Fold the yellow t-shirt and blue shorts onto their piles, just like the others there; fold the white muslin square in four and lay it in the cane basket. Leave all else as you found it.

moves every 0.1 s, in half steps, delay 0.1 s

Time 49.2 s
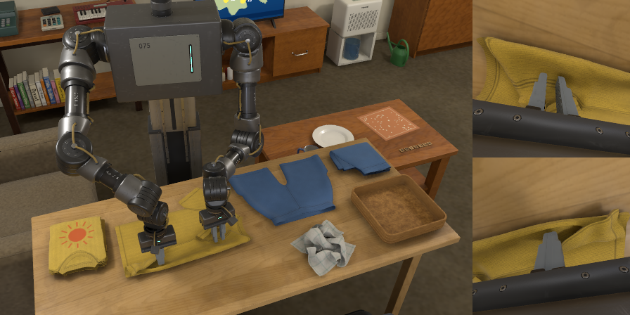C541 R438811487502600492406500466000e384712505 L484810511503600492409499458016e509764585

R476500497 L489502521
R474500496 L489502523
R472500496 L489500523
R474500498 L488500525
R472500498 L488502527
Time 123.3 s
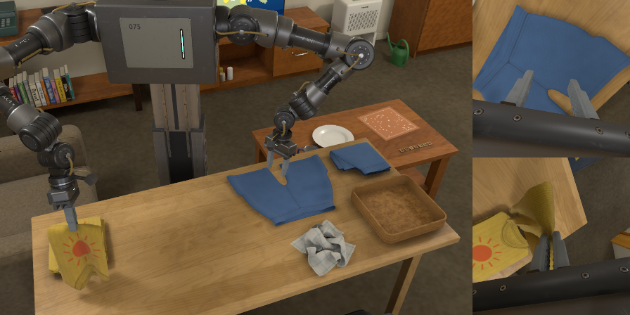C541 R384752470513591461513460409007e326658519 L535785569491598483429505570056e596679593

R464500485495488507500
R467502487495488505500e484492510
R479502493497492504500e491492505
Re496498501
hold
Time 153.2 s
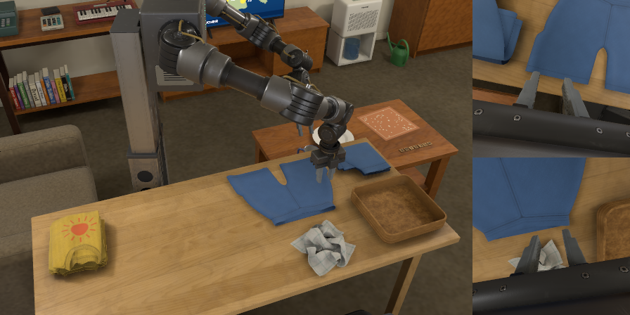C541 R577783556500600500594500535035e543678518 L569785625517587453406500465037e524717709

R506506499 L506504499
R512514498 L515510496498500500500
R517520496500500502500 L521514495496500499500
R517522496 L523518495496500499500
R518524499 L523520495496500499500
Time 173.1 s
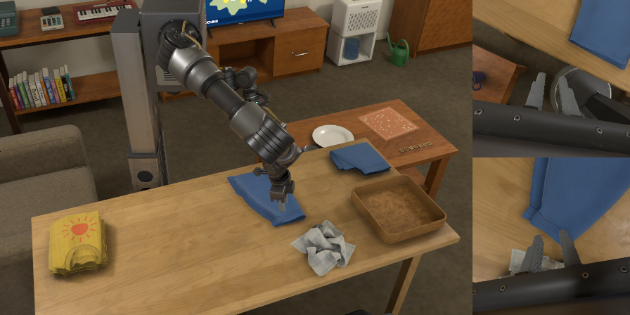C541 R541798538515599506527490596027e521685488 L525783632527592472417507445020e438751671

R504514503495470505500 L541482540508494501500e546506507
R506516503495472505500e512510518 L541484540508494503500
R505518505495472505500e506518515 L539484540508494503500
R503518505495472505500e502522512 L536486542508492503500
R504520503495472505500 L535486539506492501500
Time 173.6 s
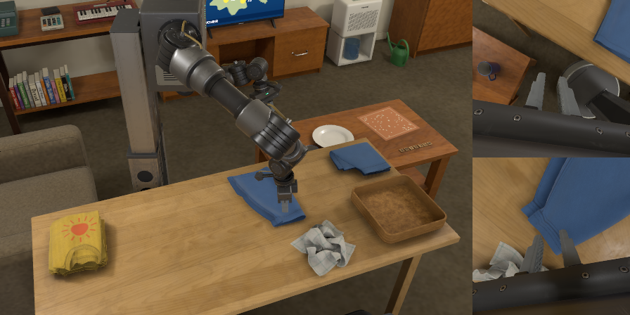C541 R542801539509599505501495600027e525687493 L535778643526595481420510440020e450752673

R504520503495474505503 L533486537506494501500
R502522502495476505500 L531486535506494503500
R502522502495476505500 L530488533506494503500
R504520503497478506500 L528488530506496503500
R504518503497480504500 L526488530506496501500
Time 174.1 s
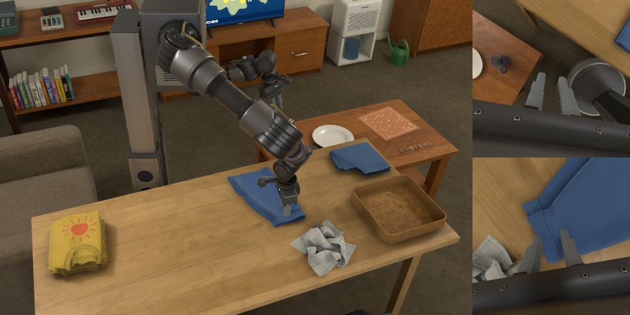C541 R543807539503600502478499598030e528691498 L543775652525596487424511436020e459753675

R502516500497482504500 L524488528506496501500
R500514500498484502500e502512512 L519492523504496501500
R500508500498490502500e499510506 L510496514
L503498505
hold
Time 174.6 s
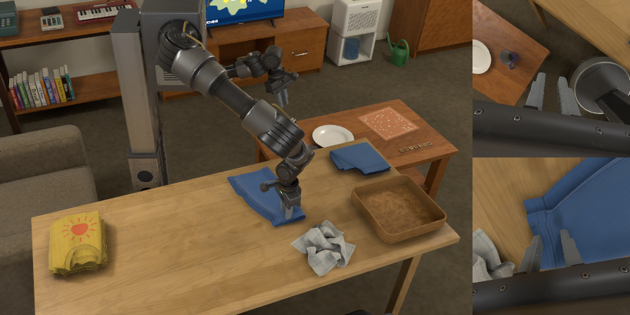C541 R543811540500600500464500593030e529693502 L548773659524597491426513435020e466752677

hold
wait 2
R500502502
R500504500
R500506500
R500506500
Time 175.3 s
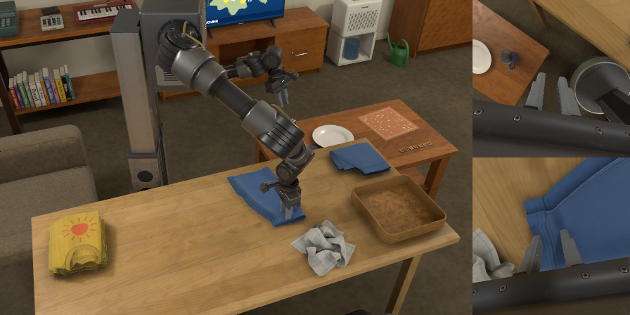C541 R543811540500600500464500593030e529694502 L548773659524597491426513435020e466752677

R500506500
R500504500
R500504500
R500504502
R500506500
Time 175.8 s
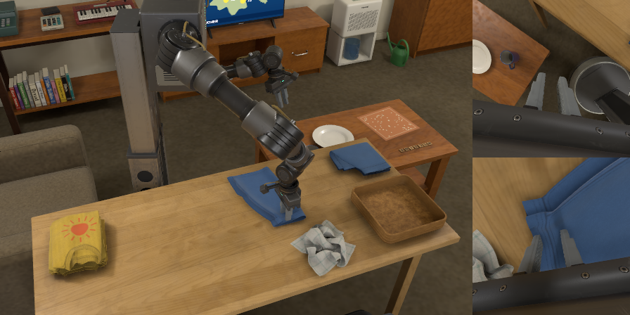C541 R543812540500600500464500593030e529695502 L548773659524597491426513435020e466752677

R500506500
hold
R500504500
R500506500
hold
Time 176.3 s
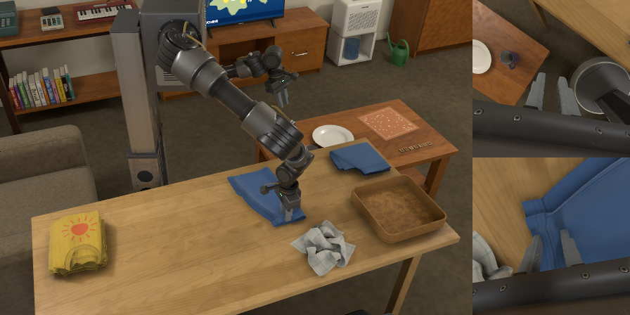C541 R543814540500600500464500593030e529696503 L548773659524597491426513435020e466752677

R500504500500500500497
R500504502
R500504502500500500496
R497504504
R497504504500500500496
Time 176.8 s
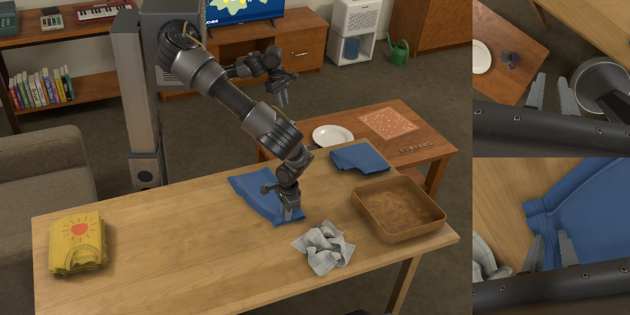C541 R543814540500600500464501593024e529696503 L548773659524597491426513435020e466752677

R497504506
R497504506502500500496
hold
R497506504500500500495
hold
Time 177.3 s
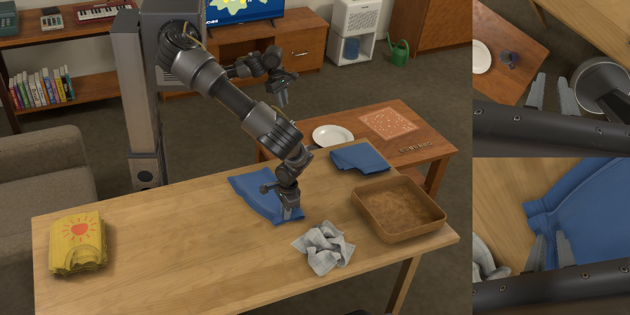C541 R543814541501600500464500593017e529696503 L548773659524597491426513435020e466752677

R497504506500500500496
hold
R497506504502500502497
R495506503
R495504505500500500497
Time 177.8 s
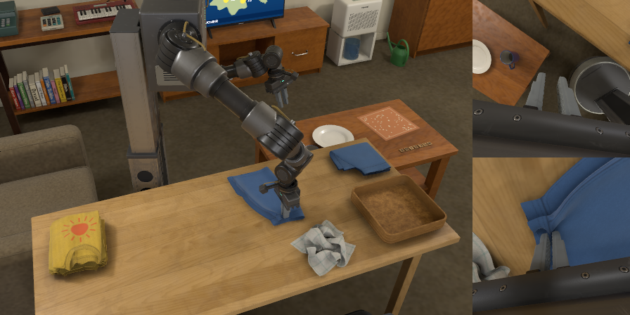C541 R543814541501600499464501593006e529696504 L548773659524597491426513435020e466752677

R495504505500500500500
hold
R497506504
R497506506
R497504506
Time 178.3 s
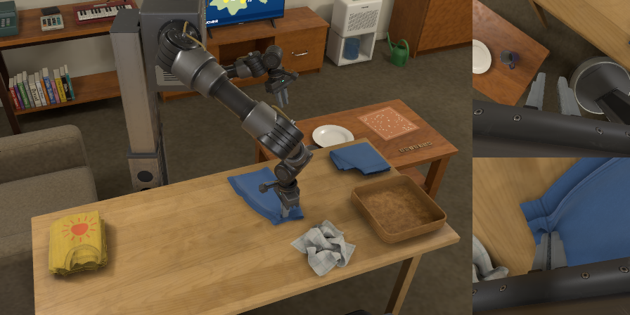C541 R543814542501600499464501593003e529696504 L548773659524597491426513435020e466752677

hold
R498504502
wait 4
R498504500502500500510
R501504496502500500511
hold
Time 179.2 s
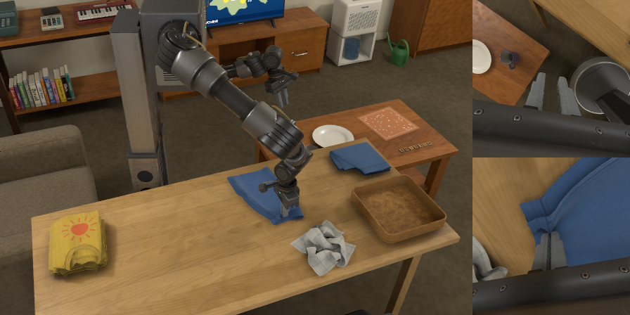C541 R542814542501600500464501593003e529696504 L548773659524597491426513435020e466752677

R501504492500500500506
R501504492
R501504490500500500506
R503502492
R503502492498500500505
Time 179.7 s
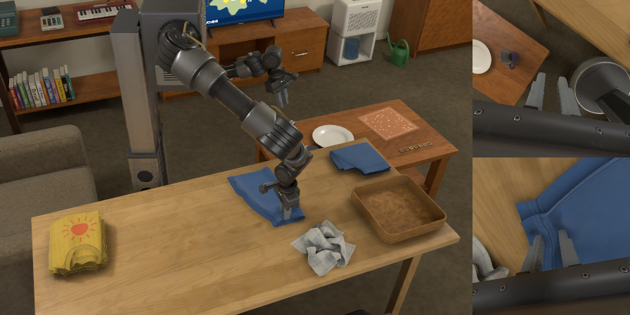C541 R543814541501600500464500593025e529696503 L548773659524597491426513434020e466752677

R503502492
R501502492
hold
hold
hold
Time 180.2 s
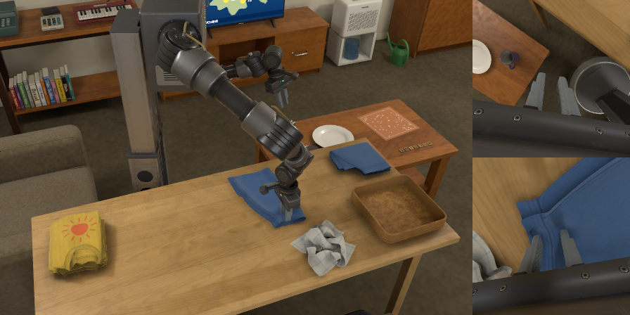C541 R543814540501600500464501593029e529696503 L548773659524597491426513435020e466752677

R501496496502500502500
R501490494504500503503
R501486492506500503500
R501486492506502503508
R503490492506502503500
R503494492508500503506
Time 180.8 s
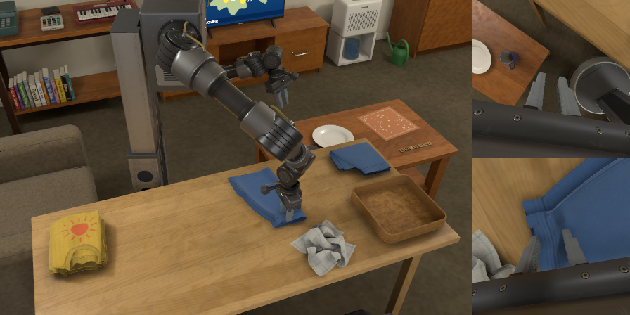C541 R543811539499600503464497593038e528694500 L548773658524597491426513435020e466752677

R503500490508500503500
R503502490506500503500
R503506492506500503500
R503508492
R501506496504500501500
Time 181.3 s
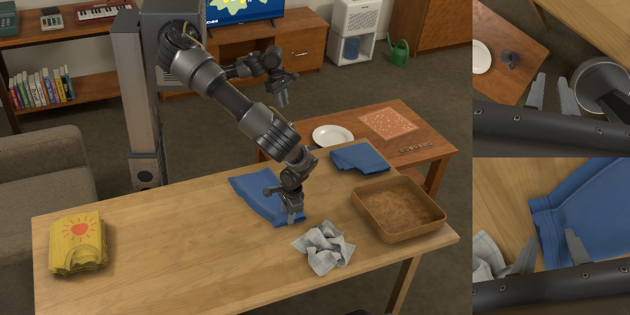C541 R544811537496600508464491593044e526693498 L548773658524597491426513435020e466752677

R500502498502500500503
R500500500
hold
hold
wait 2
R500502500
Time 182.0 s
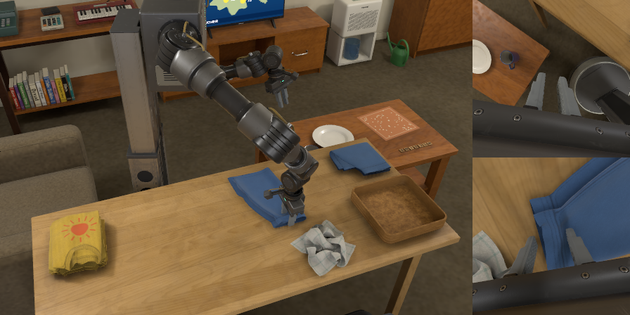C541 R545812536496599510465489593047e526694497 L548773659524597491426513435020e466752677

R500504502502500500500
R500506502504500501500
R500506500
R498504498502500500500
R498502500
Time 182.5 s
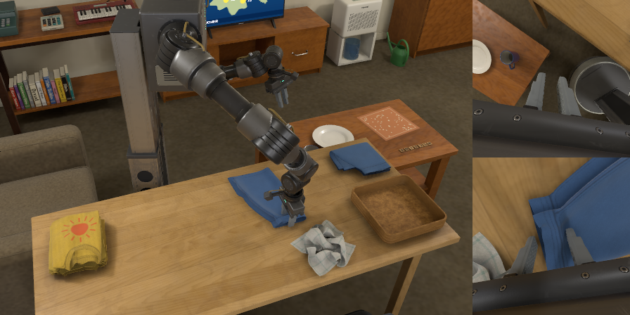C541 R545813536495599512465487593047e525694497 L548773659524597491426513435020e466752677

hold
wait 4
R500502500
R500504500
R500506500
R500506500
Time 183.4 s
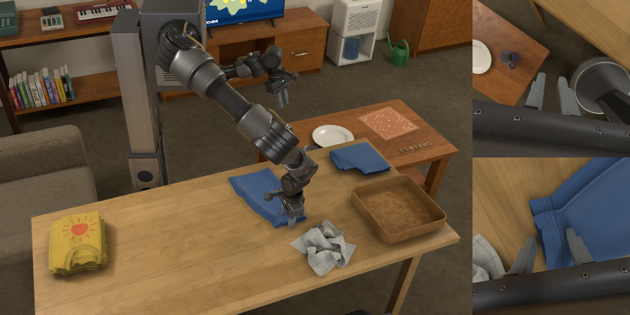C541 R544814536495599512465487593047e525695498 L548773659524597491426513435020e466752677

R500506500
hold
hold
hold
hold
hold
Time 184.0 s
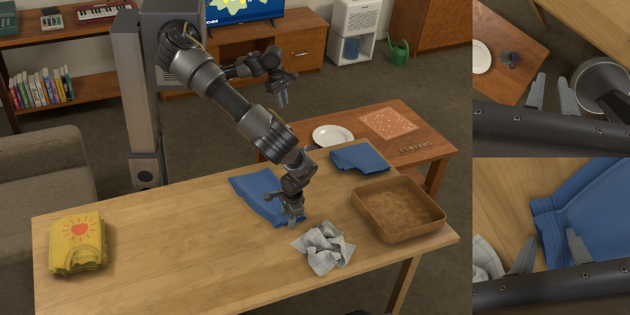C541 R544814536496599512465488593046e525695498 L548773659524597491426513435020e466752677

R500504502
R500504502502500500496
R499504504
R499504506502500500492
hold
R499504506500500500495
R497504508
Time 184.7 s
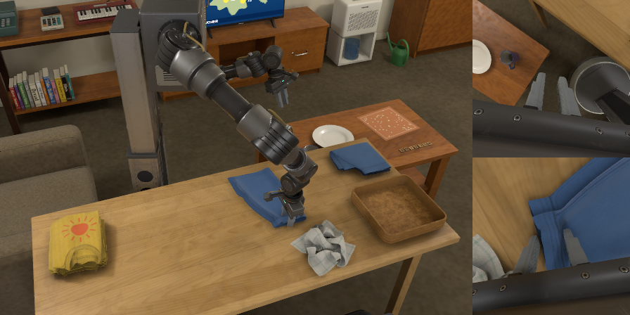C541 R544814536496599512465487593034e525695498 L548773659524597491426513435020e466752677

R499504508502500500496
R499504508
R499504506502500500496
R497504508
R497504504500500500495
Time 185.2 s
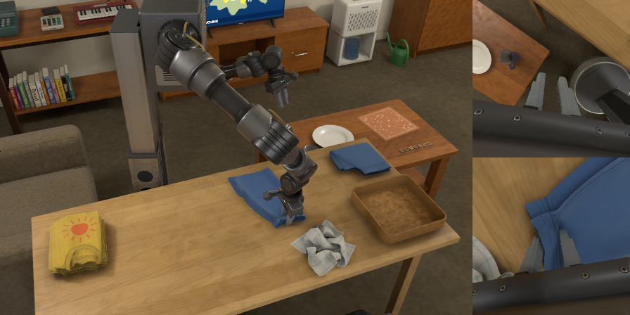C541 R544814538495599512465487593027e525696498 L548772659525597491426513435020e466752677

R497504504
R498506502498500500496
R497506504
R497504504500500500496
R499504504500500500500
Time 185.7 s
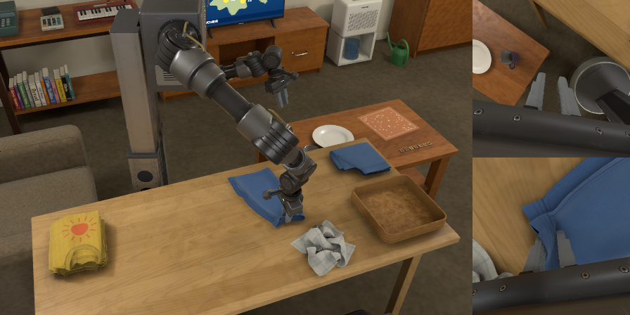C541 R543814539495599512464487593016e526696499 L548773659525597491426513435020e466752677

R500506502500500500496
R497506504
R498506502498500500496
R497506504
R499506504500500500496
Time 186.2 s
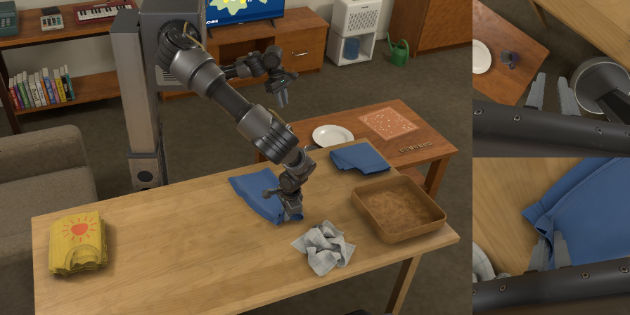C541 R543814539496599512464487593010e526696499 L548773659525597491426513435020e466752677

R497504504
R497506504
R497506506
hold
R499504504
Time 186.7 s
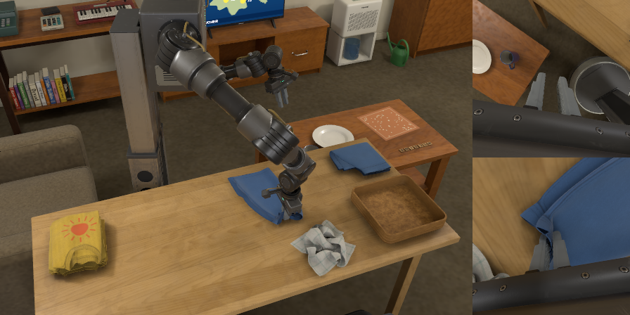C541 R543814540496599513464487592007e526696499 L548773659524597491426513435020e466752677

hold
hold
R498504500
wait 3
R497494508498500500500
R494488513
R493482519496500499500
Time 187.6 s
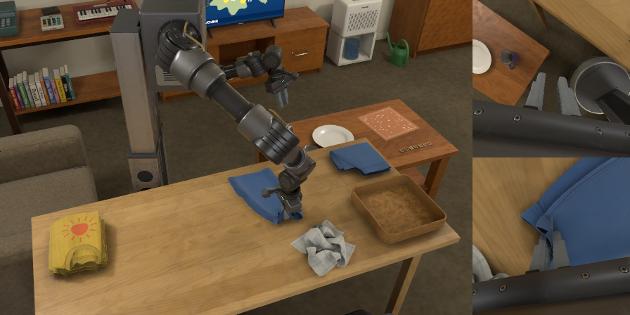C541 R543814541496599512464487593007e526696499 L548773659524597491426513435020e466752677

R493478519496500499500
R493474519496500499500
R491472519496500499500
R491470519
R493468519496500499500
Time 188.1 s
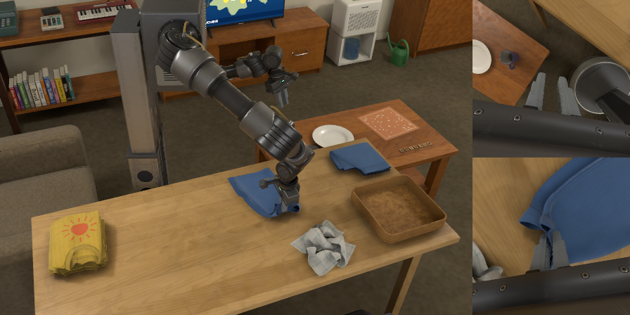C541 R541808546496600509464490593007e528693500 L548773659524597491426513435020e466752677

R493468517496500499500
R495466520496500497500
R495462520496502497500
R493460517498502498500
R495458520499502496500
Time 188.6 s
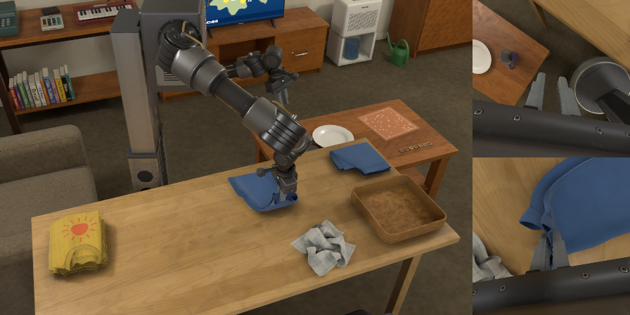C541 R539800550498600506464494593007e530689500 L549773659524597491426513435020e466752677

R495458518499502496500
R495456520499502496500
R495454518499502496500
R495454520499502496500e517472510
R497452518499502496500
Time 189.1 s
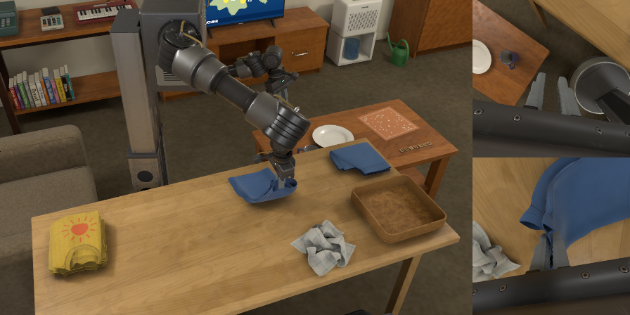C541 R538788555502600505466496594007e532684500 L548773659524597491426513435020e466752677

R498452516499504496500
R500452516499504496500
R502452514499502496500
R503454510497502495500
R505454509498504498500
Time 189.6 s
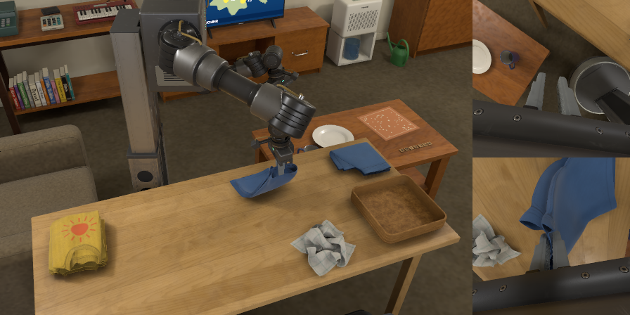C541 R538776559506600504468498595007e536676503 L548773659524597491426513435020e466752677

R507454507498506500500
R509456505498508502500
R512456502499510504500
R514458498499510504500
R515460496499510504500e504460503
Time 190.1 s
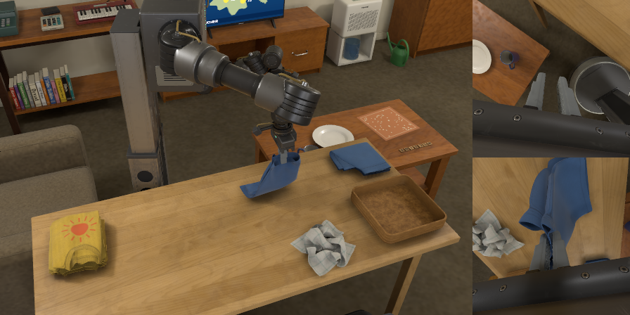C541 R540765560507600502474500597007e538668505 L548773659524597491426513435020e466752677

R517460494499510504500
R519460493499510504500
R520464491497510504500
R522464491498510502500
R522466491500508502500
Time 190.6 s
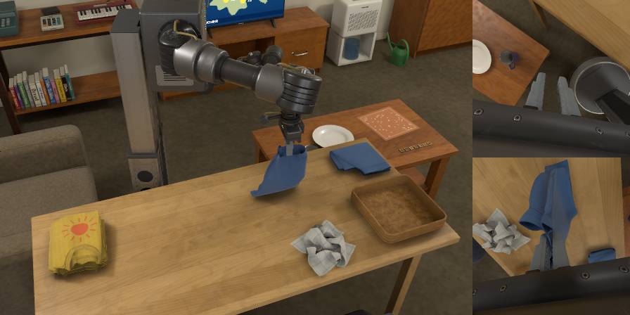C541 R544755559503600501482500598007e539659504 L548773659524597491426513435020e466752677

R522466489500508502500
R520468487499508504500
R522470487499508504500
R522472487500508502500
R520474487498508502500
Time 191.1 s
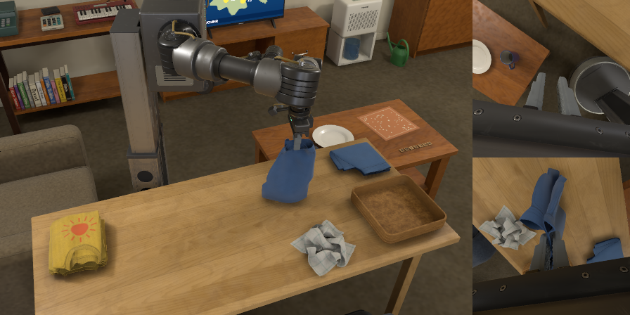C541 R550746556501600500490500599007e537653502 L548773659524597491426513435020e466752677

R520476487498506502500
R518478490500504502500e496472497
R511486494e498476502
R502494498500502500500
hold
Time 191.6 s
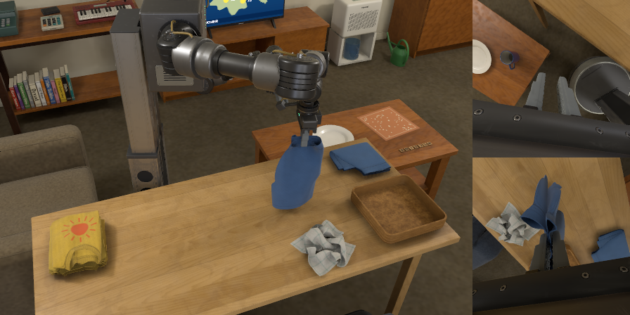C541 R554741553500600500494500600007e536647501 L549773658524597491426513435020e466752677

hold
hold
hold
hold
hold
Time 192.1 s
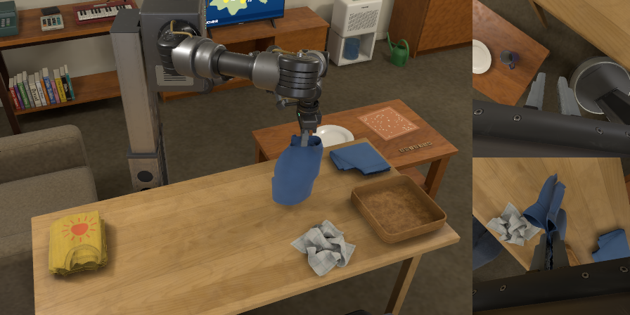C541 R554741553500600500495500600007e536647501 L548773659524597491426513435020e466752677

hold
hold
hold
hold
hold
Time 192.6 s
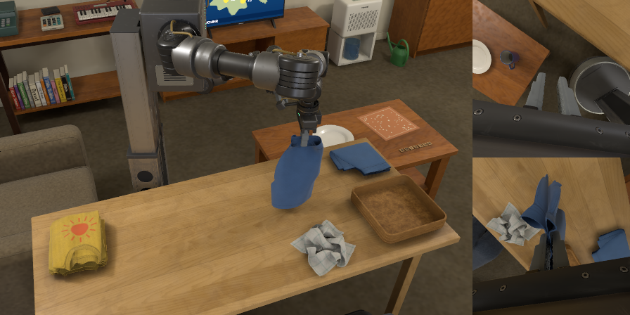C541 R554741553500600500495500600007e536647501 L548773659524597491426513435020e466752677

hold
hold
B500500502
B500500511
B500500527
